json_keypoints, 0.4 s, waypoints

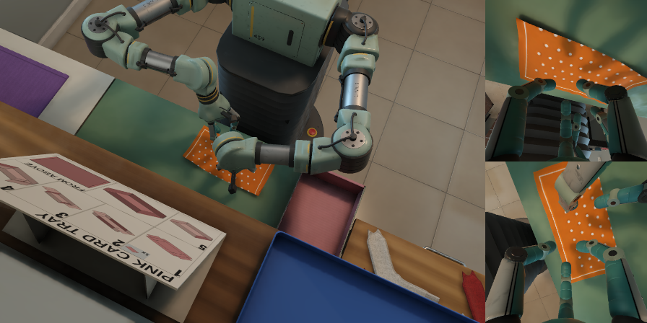R 375 -28 65, 13 35 -93, 67 -72 -18, 37, tips 0 -27 146, 23 14 147, -23 13 146. L 434 53 66, -32 -6 -95, 74 -64 -21, 38, tips 0 27 147, 23 -14 147, -23 -14 147. Base. Camera 876 246 1191, -36 -15 -92, -44 90 3
{"right": {"points": [360.0, -69.7, 176.2, 356.1, -7.0, 70.0, 394.8, -48.3, 59.7], "thumb": [0.0, -26.7, 146.4], "index": [23.3, 13.6, 146.5], "middle": [-23.0, 13.3, 146.4]}, "left": {"points": [472.5, 60.1, 179.7, 456.1, 34.6, 60.0, 412.9, 71.5, 72.2], "thumb": [0.0, 27.2, 146.8], "index": [23.5, -13.6, 146.6], "middle": [-23.1, -13.5, 146.6]}, "base": [0.0, 0.0, 0.000]}

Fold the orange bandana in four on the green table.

{"right": {"points": [348.3, 7.9, 167.2, 371.7, 43.0, 51.3, 401.1, -6.0, 56.6], "thumb": [0.0, -26.8, 146.4], "index": [22.9, 13.4, 146.4], "middle": [-22.9, 13.7, 146.4]}, "left": {"points": [530.7, 14.8, 160.3, 482.9, -9.0, 48.9, 459.3, 42.2, 63.3], "thumb": [0.0, 27.3, 146.8], "index": [23.8, -13.5, 146.5], "middle": [-24.3, -12.8, 146.2]}}
